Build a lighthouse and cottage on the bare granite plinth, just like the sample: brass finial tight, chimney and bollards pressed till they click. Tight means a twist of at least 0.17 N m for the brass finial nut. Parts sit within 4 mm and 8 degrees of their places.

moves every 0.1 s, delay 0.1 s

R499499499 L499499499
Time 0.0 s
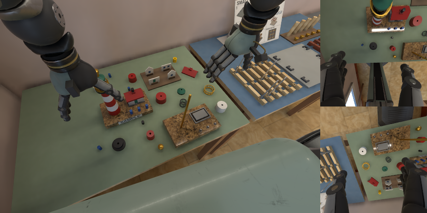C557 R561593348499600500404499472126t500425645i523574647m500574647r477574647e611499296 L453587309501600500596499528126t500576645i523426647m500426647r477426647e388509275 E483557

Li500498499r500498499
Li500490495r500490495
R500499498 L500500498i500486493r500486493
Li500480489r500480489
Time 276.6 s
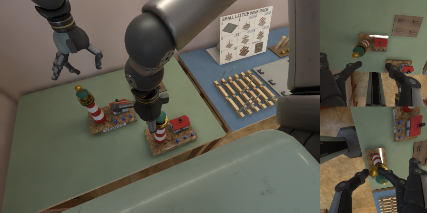C557 R494607309498600503472497596018t500481645i523587641m500517646r477589640e557500328 L437592350500600500594500535055t500537645i523398629m500464647r477397629e412499279 E479557

R521487518500501499500
R516498516500503499500
R512501513500503500500
R507502507500502500500
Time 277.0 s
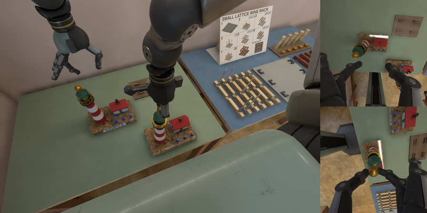C557 R502604316499600502474498597018t500481645i523587641m500517646r477589640e569501327 L437592350500600500594500535055t500537645i523398629m500464647r477397629e412499279 E479557

R503501502
hold
hold
hold
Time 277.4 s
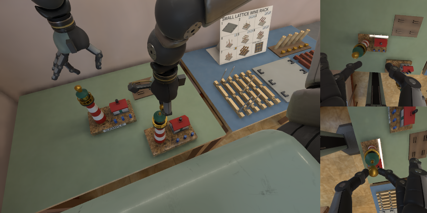C557 R502605317499600502475498597018t500481645i523587641m500517646r477589640e570501327 L437592350500600500594500535055t500537645i523398629m500464647r477397629e412499279 E479557

hold
hold
R499499498
hold
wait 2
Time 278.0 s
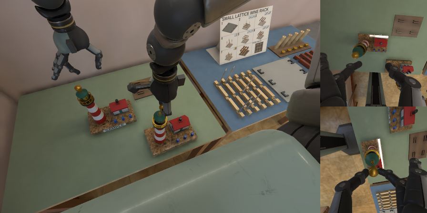C557 R502605317499600502475498597018t500481645i523587641m500517646r477589640e570501327 L437592350500600500594500535055t500537645i523398629m500464647r477397629e412499279 E479557

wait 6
R498500498
R495500497
R494500497499500501500
R495501497
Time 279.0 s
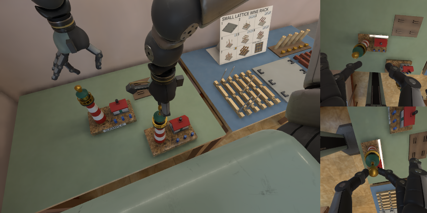C557 R501605316498600502475498597018t500481645i523587641m500517646r477589640e568501328 L437592350500600500594500535055t500537645i523398629m500464647r477397629e412499279 E479557

R497502497
R499503498
R500504498
R500504498
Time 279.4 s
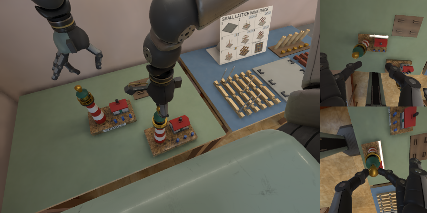C557 R500607316498600501475498597018t500481645i523587641m500517646r477589640e567502328 L437592350500600500594500535055t500537645i523398629m500464647r477397629e412499279 E479557

R500504499
R500504499
R500504498
R500503498
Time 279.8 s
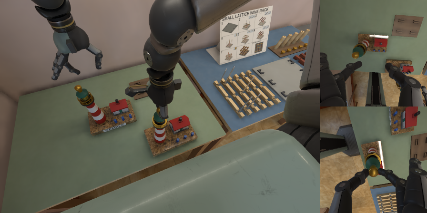C557 R500609316498600501475498597018t500481645i523587641m500517646r477589640e567503329 L437592350500600500594500535055t500537645i523398629m500464647r477397629e412499279 E479557

R500499499
hold
hold
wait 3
R500499499500511500500
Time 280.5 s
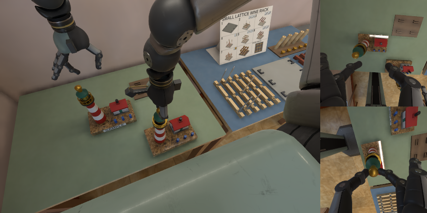C557 R500609316498600501475498597018t500481645i523587641m500517646r477589640e566503329 L437592350500600500594500535055t500537645i523398629m500464647r477397629e412499279 E479557

R500499499500525500500
R500499499500540500500
R500499499500551501500e497502501
R500499499500556500500
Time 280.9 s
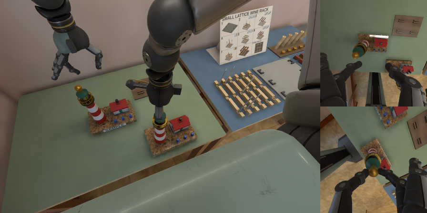C557 R500609316499600502529498596018t500481645i523587641m500517646r477589640e566504330 L437592350500600500594500535055t500537645i523398629m500464647r477397629e412499279 E479557

R500499499500557500500
R500499499500558500500e496504503
R500499499500558500500
R500499499500557500500
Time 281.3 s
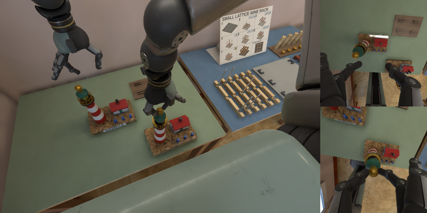C557 R500609316502600502591498541018t500481645i523587641m500517646r477589640e564506331 L437592350500600500594500535055t500537645i523398629m500464647r477397629e412499279 E479557

R500499499501557500500e498502502
R500499499501558500500
R500498499500557500500
R500498499500557500500
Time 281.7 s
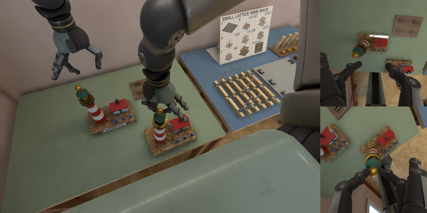C557 R500609316503600501595497468018t500481645i523587641m500517646r477589640e564507332 L437592350500600500594500535055t500537645i523398629m500464647r477397629e412499279 E479557

R500499499500557500500e501505503
R500499499500557500500
R500498499500557500500
R500498499501557500500e504505502
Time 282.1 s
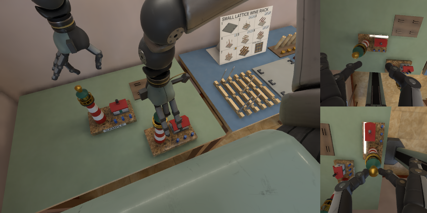C557 R500609316503600497529497404018t500481645i523587641m500517647r477589640e565511334 L437593350500600500594500535055t500537645i523398629m500464647r477397629e412499279 E479557

R500498499501558500500
R500498499500558500500
R500498499500557500500e505506502
R500498499500557500500
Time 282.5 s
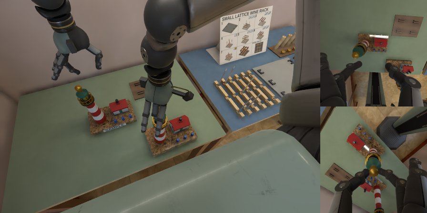C557 R500609316501600496446497416018t500481645i523587641m500517647r477589640e567513334 L437592350500600500594500535055t500537645i523398629m500464647r477397629e412499279 E479557

R500498499500557500500e503504500
R500498499500557500500
R500498499500557500500e502494496
R500498499500557500500e499490494
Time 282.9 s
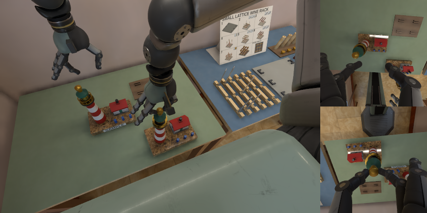C557 R500609316498600496401498485018t500481645i523587641m500517647r477589640e569513334 L437592350500600500594500535055t500537645i523398629m500464647r477397629e412499279 E479557

R500498499501557500500
R500498499501557500500
R500498499500553500500e499502501
R500498499500534500500
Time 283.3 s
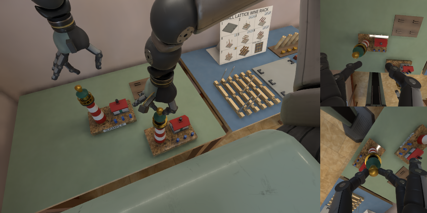C557 R500609316497600499422498563018t500481645i523587641m500517647r477589640e569513334 L437592350500600500594500535055t500537645i523398629m500464647r477397629e412499279 E479557

R500498499500513500500
hold
hold
R500499499
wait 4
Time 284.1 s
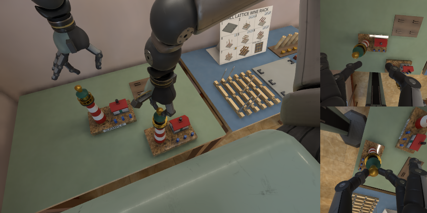C557 R500609316497600499430498571018t500481645i523587641m500517647r477589640e569513334 L437592350500600500594500535055t500537645i523398629m500464647r477397629e412499279 E479557

R500499499
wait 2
Rt500509497m500486495
R500498499500499500500t500503499m500496499
Rt500499500m500501500
R500498499500497500500
R500499499500489500500t500499500m500501500
R500499499500478499500
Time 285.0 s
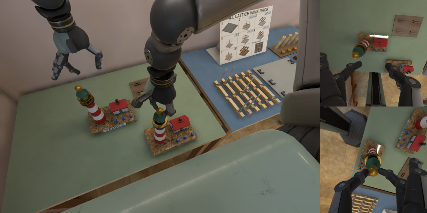C557 R500609316497600499427498568022t500479645i523587641m500519647r477589640e569513334 L437592350500600500594500535055t500537645i523398629m500464647r477397629e412499279 E479557

R500500499500462499500t500497500m500503500
R499500498501449499500t500496499m500505499e496496499
R499500498501443499500m500504499
R499499498500442499500t500498500i500506496r500505496e495495499
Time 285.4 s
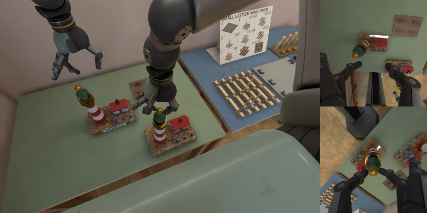C557 R500609316499600499401499513027t500477645i523587641m500521647r477589640e568511333 L437592350500600500594500535055t500537645i523398629m500464647r477397629e412499279 E479557

R500500498500441500500i500508494m500501500r500507495
R501500499501441500500i500511492r500507495e497495498
R501500499501440500500i500508494r500509493
R500500498501440500500i500508494e496495498
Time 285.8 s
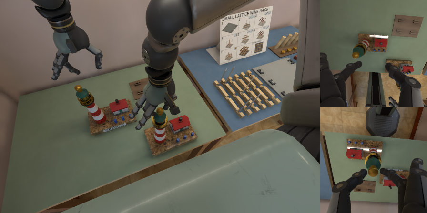C557 R500609316500600499427499432030t500475645i523594636m500523646r477596635e567509333 L437592350500600500594500535055t500537645i523398629m500464647r477397629e412499279 E479557

R500500498501441500500i500507494
R500499499501442500500i500504496r500504497e498496498
R500499499500441500500i500503497
R500499498500441500500e499496498
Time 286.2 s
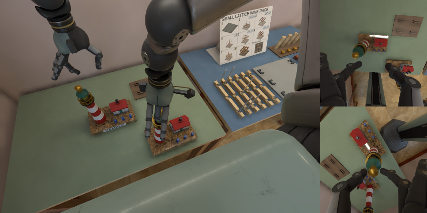C557 R500609316500600499506499400030t500475645i523601630m500523646r477601631e566508332 L437592350500600500594500535055t500537645i523398629m500464647r477397629e412499279 E479557

R500499499500441500500r500502498
R501499499500441500500e499496497
R501500499500440500500
R500499499500441500500e498496498
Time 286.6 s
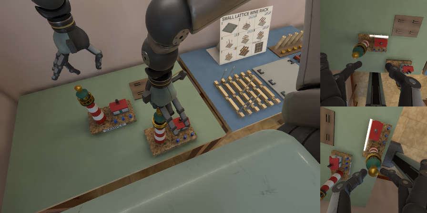C557 R500609316500600499574499433030t500475645i523602629m500523646r477601631e566506331 L437592350500600500594500535055t500537645i523398629m500464647r477397629e412499279 E479557

R500499499500442500500r500503497
R500499499500441500500e498496497
R500500499500441500500
R499499499500441500500e498496498
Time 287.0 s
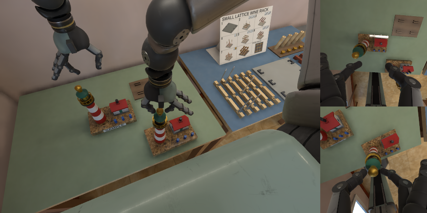C557 R500609316500600499596500526030t500475645i523603629m500523646r477601631e565504330 L437592350500600500594500535055t500537645i523398629m500464647r477397629e412499279 E479557

R499499499500442500500
R500499499500441500500e498495497
R500499498500441500500
R500499498500441500500
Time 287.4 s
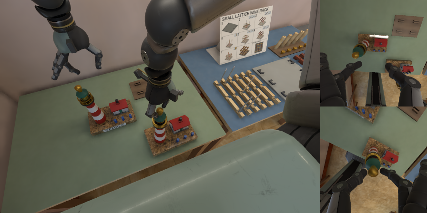C557 R500609316500600499541500591030t500475645i523603629m500523646r477601631e565501328 L437592350500600500594500535055t500537645i523398629m500464647r477397629e412499279 E479557

R499500499500441500500e498496499
R499500499500445500500
R500499499500466500500
R500499498500488500500
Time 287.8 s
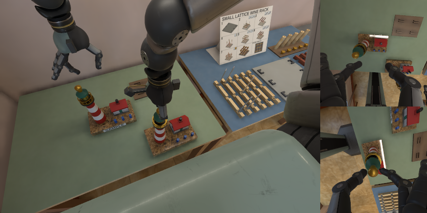C557 R500609316500600500462501592030t500475645i523603629m500523646r477601631e564500328 L437592350500600500594500535055t500537645i523398629m500464647r477397629e412499279 E479557

hold
R500499499500500500500
hold
hold
Rt500502500m500499500r500502498
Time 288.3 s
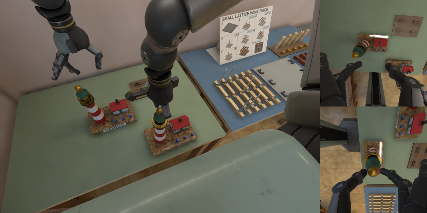C557 R500609316500600499458501591030t500475645i523603629m500523646r477601631e564500328 L437592350500600500594500535055t500537645i523398629m500464647r477397629e412499279 E479557

R500500498500501500500t500505500m500496500
R500500498500503500500t500505500
R500499499500507500500t500505500m500496500
R500499499500517500500t500505500m500496500e500500500
R500499499500529500500t500500499m500496501
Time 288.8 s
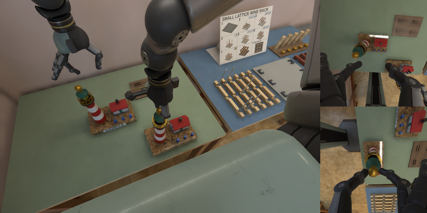C557 R500609316500600499466501594023t500479645i523603629m500519646r477600632e564500328 L437592350500600500594500535055t500537645i523398629m500464647r477397629e412499279 E479557

R500499499500543500500t500501499m500500501
R500500499500553500500t500506498i500498502m500493497r500502498e501505503
R500500499501556500500t500511497i500494505m500486494r500499501
R500499499501558500500t500514495m500481491r500495504
